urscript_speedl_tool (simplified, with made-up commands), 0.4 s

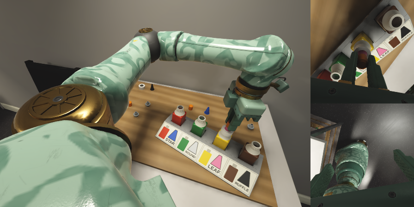R 403 230 -238, 0 100 0, 24 1 -97, 110. L 231 345 293, 0 100 0, -10 0 -99, 18. Base. Head 63 42. Camera 498, 0 67 74, 100 0 0

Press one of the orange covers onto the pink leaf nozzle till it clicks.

right: speedl(in_tool([0.000, 0.000, 0.000, 0.00, 0.00, 0.00]), a=5)
right: rq_move(0)
left: speedl(in_tool([-0.002, 0.000, 0.001, 0.00, 0.00, 0.00]), a=5)
left: rq_move(178)
set_base([0.000, 0.000, 0.000])
set_head([0.00, 0.00])
